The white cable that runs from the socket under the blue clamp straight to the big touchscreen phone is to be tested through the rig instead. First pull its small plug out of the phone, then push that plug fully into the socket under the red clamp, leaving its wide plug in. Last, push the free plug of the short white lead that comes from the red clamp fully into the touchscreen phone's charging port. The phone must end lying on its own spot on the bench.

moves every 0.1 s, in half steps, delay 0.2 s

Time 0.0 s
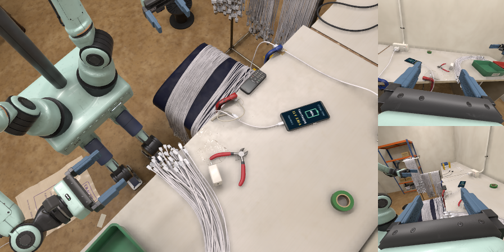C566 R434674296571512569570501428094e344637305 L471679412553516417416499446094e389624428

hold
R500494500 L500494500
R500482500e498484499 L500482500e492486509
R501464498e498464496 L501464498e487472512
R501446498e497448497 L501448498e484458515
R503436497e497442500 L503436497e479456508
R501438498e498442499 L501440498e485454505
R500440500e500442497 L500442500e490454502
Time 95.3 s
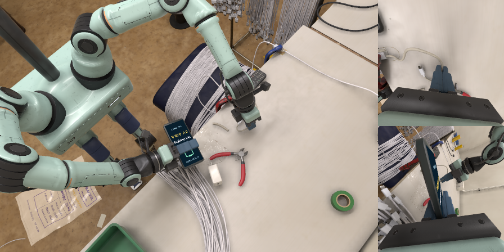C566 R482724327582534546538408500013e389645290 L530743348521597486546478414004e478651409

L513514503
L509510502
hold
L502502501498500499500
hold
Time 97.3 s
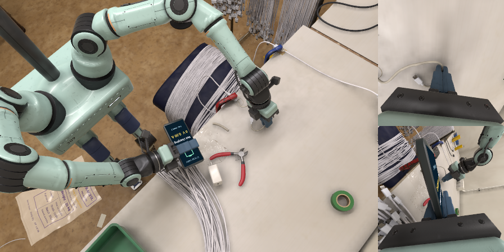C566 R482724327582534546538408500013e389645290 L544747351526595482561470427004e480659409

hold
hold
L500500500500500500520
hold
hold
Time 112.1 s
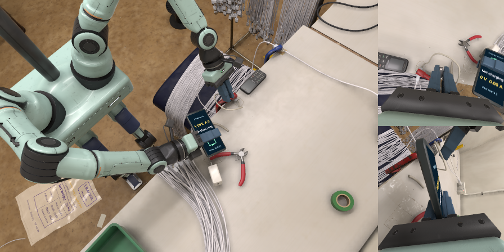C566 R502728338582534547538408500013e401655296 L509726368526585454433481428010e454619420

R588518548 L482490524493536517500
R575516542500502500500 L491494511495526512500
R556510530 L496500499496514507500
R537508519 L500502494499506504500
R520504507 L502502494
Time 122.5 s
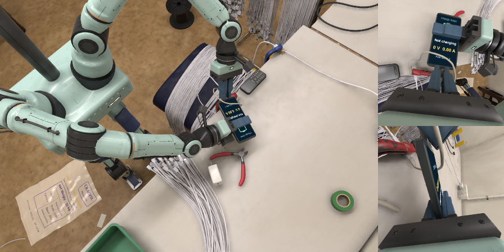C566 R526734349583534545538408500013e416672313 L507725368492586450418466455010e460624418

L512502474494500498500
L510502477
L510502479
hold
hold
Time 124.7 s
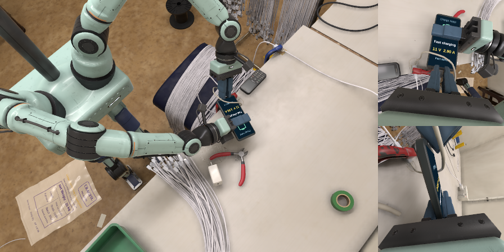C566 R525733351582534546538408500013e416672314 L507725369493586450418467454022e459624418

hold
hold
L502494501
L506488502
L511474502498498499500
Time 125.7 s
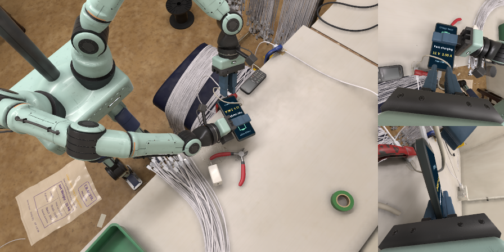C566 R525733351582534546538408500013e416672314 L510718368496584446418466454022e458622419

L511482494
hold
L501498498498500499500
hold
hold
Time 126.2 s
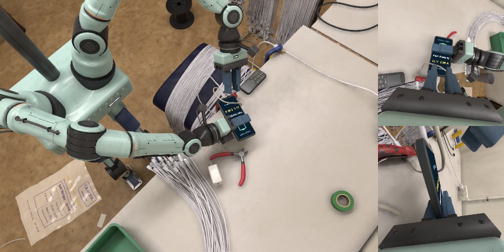C566 R525733351582534546538408500013e416672314 L513713366502579439418466454022e456620421

R500498494 L500500494500500500540
R501498490 L502500486500500500540
R501494477 L504500474500500500540
R502492470 L506498463500500500532
R503490463 L508498454
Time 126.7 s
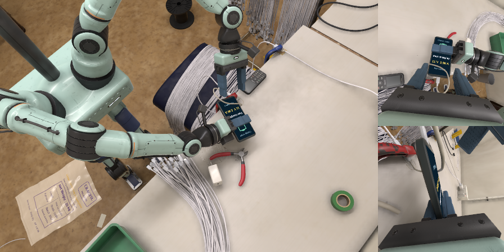C566 R525733350582534546538408500013e415672313 L513713364502579438418466454074e456621420

R502490462 L509498450
R502490462 L511498448
R502492464 L511498448
R501494472 L511498451
R502496480 L510498455
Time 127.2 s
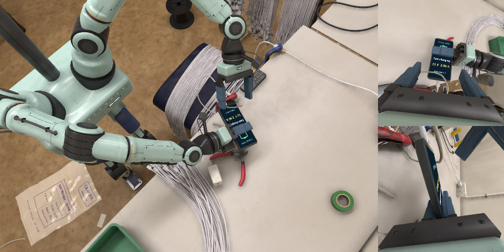C566 R526731342582534546538408500013e415671312 L515713355502579438418467454094e458622417

L508498467
L504500474
R500498500 Le503506503
L500500494
hold
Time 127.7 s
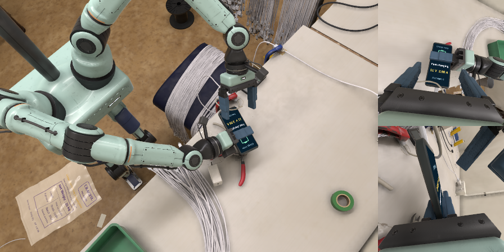C566 R526731339582534546538408500013e414671311 L517712346502579438418467454094e461624413

hold
hold
L500508497
L498516493
L495530488
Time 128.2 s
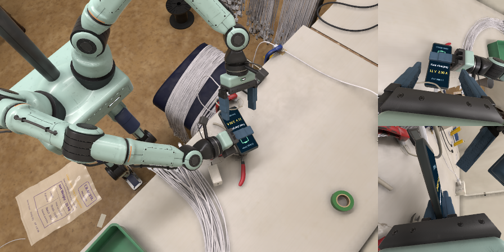C566 R526731339582534546538408500013e414671312 L517712346502579438418467454094e461625414

L493540483
L488544487
L487544491
L489534498
L490526499
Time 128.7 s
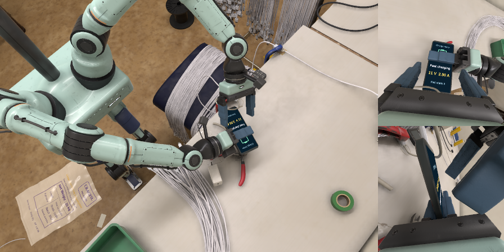C566 R526731339582534546538408500013e414671312 L515721343502579438418467454094e464629413

L494516500
hold
hold
hold
L500500500498500499460
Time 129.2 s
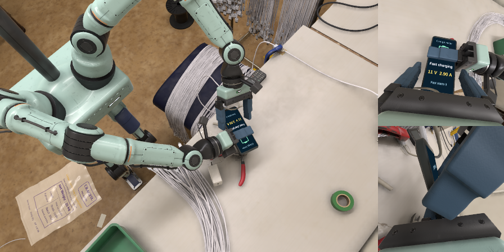C566 R526731339582534546538408500013e414671312 L514724343502579438418466454094e466630413

L500500500498500499460
L500500500500500500460
L498500499500500500490
L498498499500500500490
L498498499500500500490
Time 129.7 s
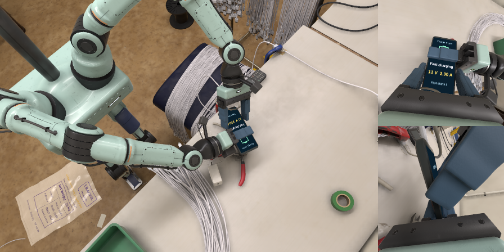C566 R526731339582534546538408500013e414671312 L514724343503579438418467454073e466630413

hold
hold
L500500500
hold
hold
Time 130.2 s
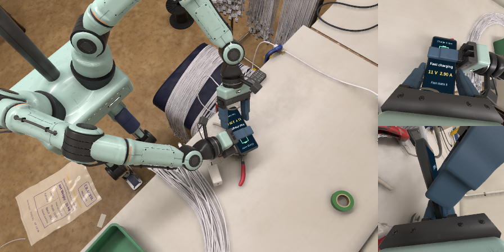C566 R526731339582534546538408500013e414671311 L514724343503579438418467454073e465630413

R500500500500500500522
hold
hold
hold
hold
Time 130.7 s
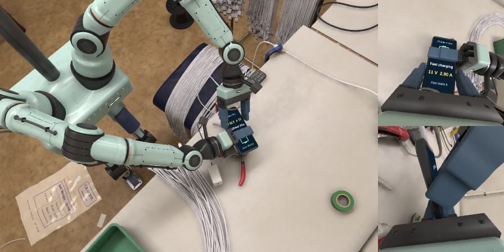C566 R526731339582534546538408500013e414671311 L514724343503579438418467454073e466630413

hold
L500498500
hold
hold
hold
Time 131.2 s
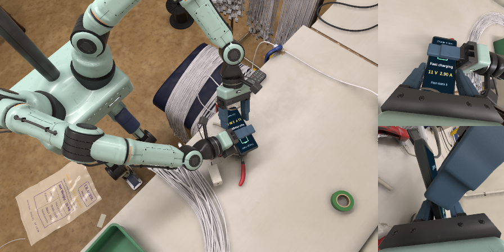C566 R526731339582534546538408500035e414671312 L514724343502579438418467454073e466630413

R488496495
R476492487
R456482475
R440474466
R425468458
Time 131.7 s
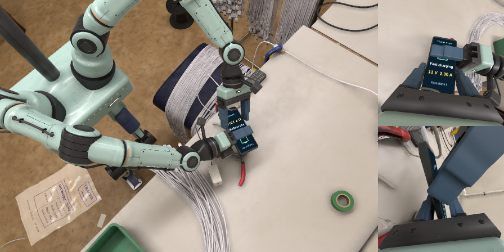C566 R524730338582534546538408500035e413669310 L514724343502579438418467454073e466630413

R419464456 L500498500500498500500
R416454453 L507498501498494499500
R416442453e434420460 L516498503498486496500
R416428453 L533498505498474490500
R415418455 L547498507498462487500
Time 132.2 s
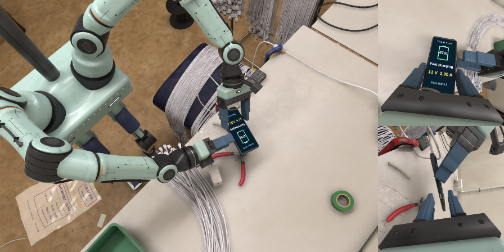C566 R505720327582534546538407500035e399653295 L515724343505578438419467452073e465630413

R418412454 L560496507498452485500
R422414458 L566496510499446483500
R438430467 L569494512500442482500
R456450477 L569496515499442480500
R476474487 L569494515497442482500
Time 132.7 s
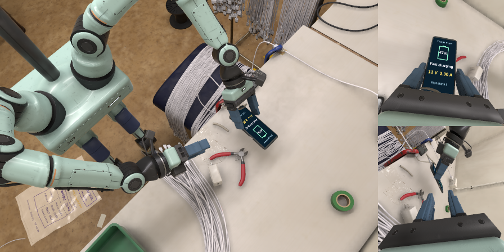C566 R489704318582534546538407500035e385637292 L526724345532576443435474429073e465629414

L569496515497442482500
R498498499 L569498515500442484500
L568504517505442486500
L566512518511442491500
L567522521517444496500
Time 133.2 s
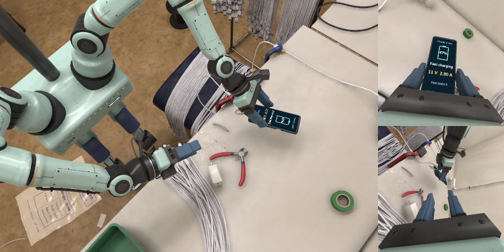C566 R485699316582534546538408500035e379632292 L541724348563570465470480407073e467633412

L565530520520444502500
L564534521520446504500
L561540519519452506500
L558544516517462505500
L550546512513476503500
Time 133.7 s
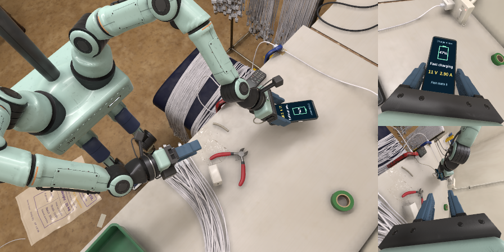C566 R485699316582534546538408500035e379631292 L556730353570571504512493401073e473642397

L545544510507486501500
L539540507
L533536505
L521524503
hold
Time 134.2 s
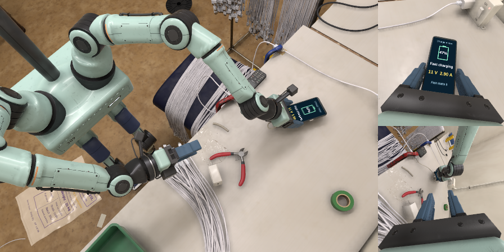C566 R485699316582534546538408500035e379632292 L567741356566572520528501404073e478662387

hold
hold
hold
L501498498
hold
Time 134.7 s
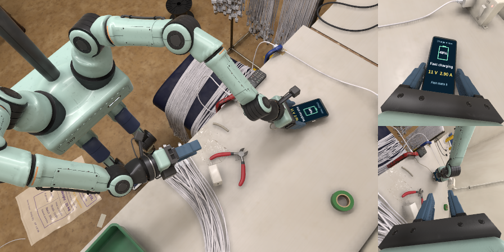C566 R485699316582534546538408500035e379632292 L568742356566572520527501404073e479664387

L501500498
L503504500
L507512501
L511518502
L511522502
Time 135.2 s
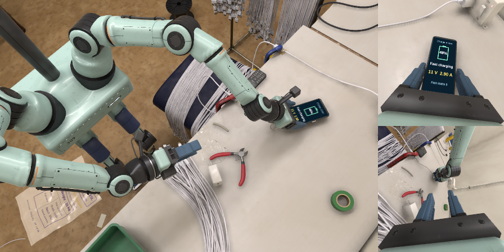C566 R485699316582534546538408500035e379632292 L569742356567572519527501404073e479665387

L510520501
L506516500
L501512498
hold
hold
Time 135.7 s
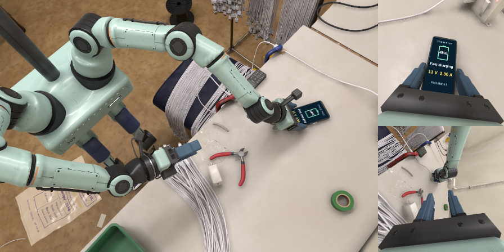C566 R485699316582534546538408500035e379632292 L571747356566572519527501404073e479670385

hold
L500500500500500500521
hold
hold
hold
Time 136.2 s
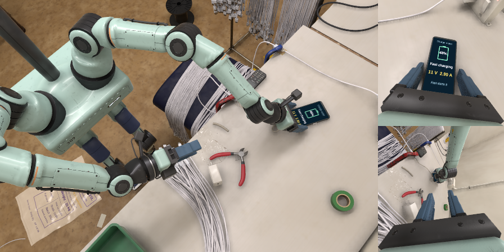C566 R485699316582534546538408500035e379632292 L571747356567572519527500404094e479670385

hold
hold
L499492502
L499478502
L500456500
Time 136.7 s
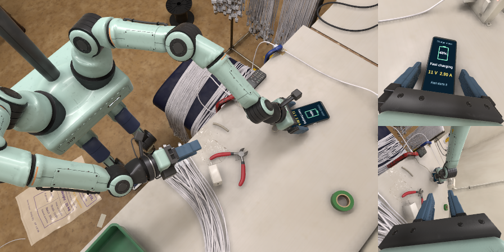C566 R485699316582534546538408500035e379632292 L571747356567572519527501404094e479670385

L500440500
L493428499500502500500
L484424500500504500500
L462430498500512503500
L439444497499520504500
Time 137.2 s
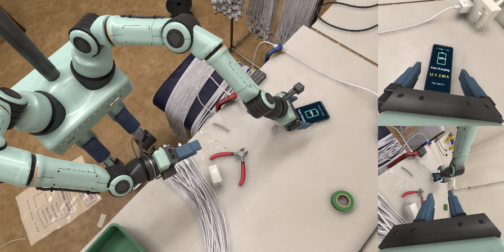C566 R485699316582534546538408500035e379632292 L570736356567572519527500404094e479663387

L412458497500530506500
L392470496499536507460
L381478497499540507460
L376484495499540507460
L378494497499540507472
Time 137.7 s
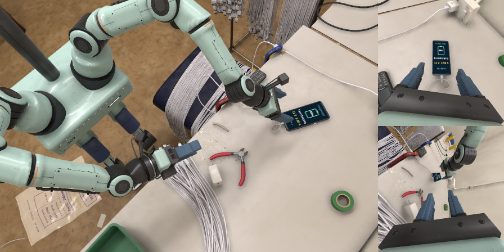C566 R485699316582534546538408500035e379632292 L554725355567574506508501400064e473642396

L382506495501538508500
L386522496501538508500
L389534496502536507500
L389542496500536506500
L392544496500534506500
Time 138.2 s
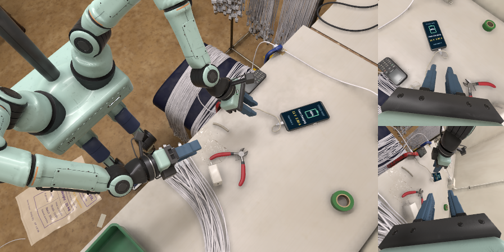C566 R485699316582534546538407500035e379632292 L527725354562577486478501402026e463627405

L398542498500532506500
L409536498502530504500
L429528499502524504500
L450520499500516503500
L474512499
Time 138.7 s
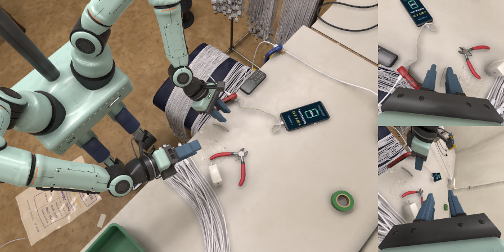C566 R485699316582534546538408500035e379632292 L505734354555579472454500411026e461625410

L490506499500504500500
L497502500
hold
hold
L505506497
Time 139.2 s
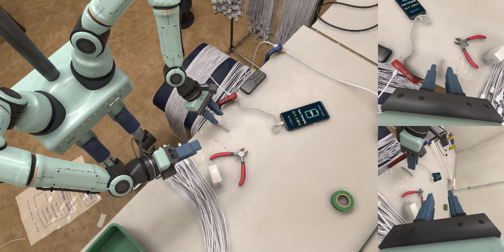C566 R485699316582534546538408500035e379632292 L500736354552579469449500414026e462626411

L511516494
L518530489500502500500
L522540484500504500500
L522542484
L519540487500504500500
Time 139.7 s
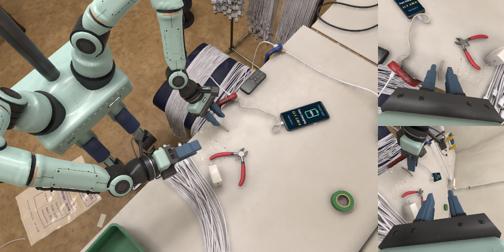C566 R485699316582534546538408500035e379632292 L502739352552580469449500414026e464628410

L512532492
L505524497
L501514498
hold
L501502498
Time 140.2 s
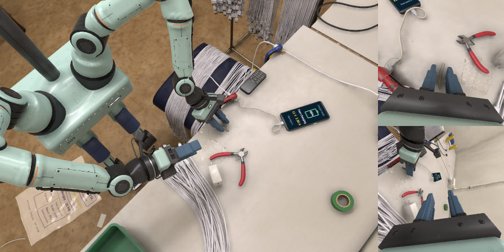C566 R485699316582534546538408500035e379632292 L505747350551580468447500415026e470636409

hold
L500500500500500500497
hold
L500500500500500500497
L500500500500500500497
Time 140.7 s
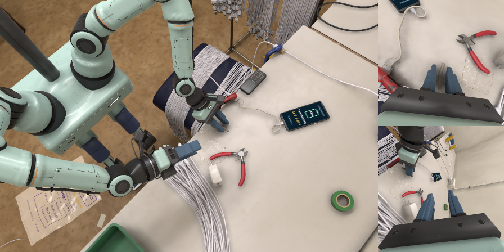C566 R485699316582534546538408500035e379632292 L505747350551580468447500415023e471637409

L500500500500500500497
L500500500500500500497
L500500500500500500497
L500500500500500500497
L500500500500500500497
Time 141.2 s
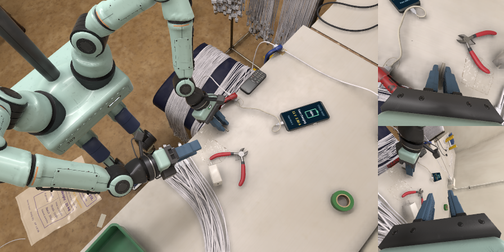C566 R485699316582534546538408500035e379632292 L505747350551580468447500415015e471637409

L500500500500500500497
L500500500500500500497
hold
L500500500500500500497
hold
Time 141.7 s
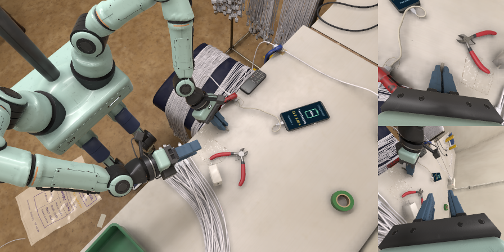C566 R485699316582534546538408500035e379632292 L505747350551580468447500415008e471637409

hold
hold
hold
hold
L500496500
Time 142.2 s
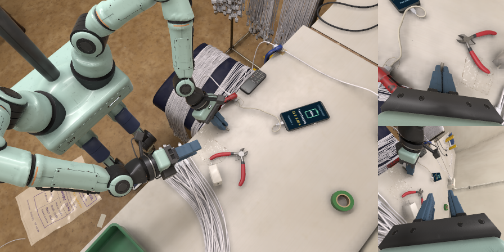C566 R485699316582534546538408500035e379632292 L505747350551580468447500415007e471637409

L500492500500498500500
L500488503500492500500
L500488506500484500500
L501492508500472500500
L501496511500464500500
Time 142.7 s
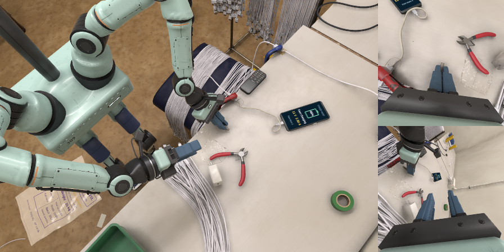C566 R485699316582534546538408500035e379632292 L505746350552580469449500414007e470636409

L499498513500458500500
L501500514500456500500
L501500514500456500500
L501500514500456500500
L500500516500456500500
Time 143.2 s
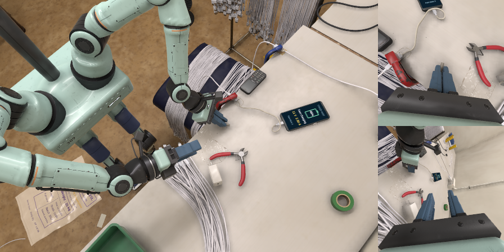C566 R485699316582534546538408500035e379632292 L505745353559580487479500402007e470637403

L498500514500456500500
L498500514500456500500
L499500513500458500500
L499504513502464501500
L499506510500472500500
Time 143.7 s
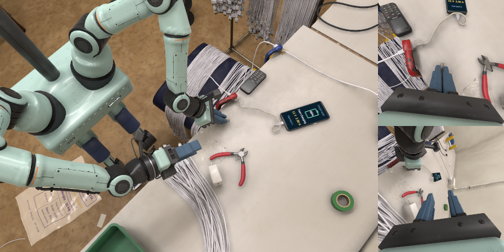C566 R485699316582534546538408500035e379632292 L505745356560580505510500400007e471638399

L499510507500482500500
L497512503
L500510500
hold
hold
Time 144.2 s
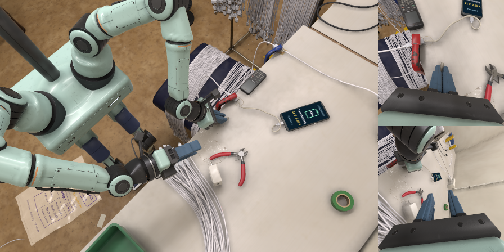C566 R485699316582534546538408500035e379632292 L505747358558580516526500403007e472641395

hold
L500500500500500500513
hold
hold
hold
